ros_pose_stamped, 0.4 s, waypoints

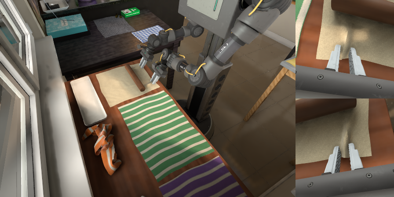R 320 -298 817, 50 -4 -86, -7 -100 0, 19. L 334 -105 817, 50 -4 -86, -7 -100 0, 20. Camera 783 602 1606, -32 -57 -76, -86 51 -1
right_pose: {position: {x: 0.3196, y: -0.2980, z: 0.8167}, orientation: {x: 0.965, y: -0.035, z: 0.261, w: 0.009}}
right_gripper: {position: 0.0193}
left_pose: {position: {x: 0.3343, y: -0.1046, z: 0.8166}, orientation: {x: 0.965, y: -0.033, z: 0.261, w: 0.011}}
left_gripper: {position: 0.0197}

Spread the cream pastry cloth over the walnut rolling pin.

right_pose: {position: {x: 0.3201, y: -0.2942, z: 0.8137}, orientation: {x: 0.966, y: -0.034, z: 0.257, w: 0.010}}
right_gripper: {position: 0.0097}
left_pose: {position: {x: 0.3347, y: -0.1100, z: 0.8136}, orientation: {x: 0.965, y: -0.035, z: 0.258, w: 0.006}}
left_gripper: {position: 0.0100}
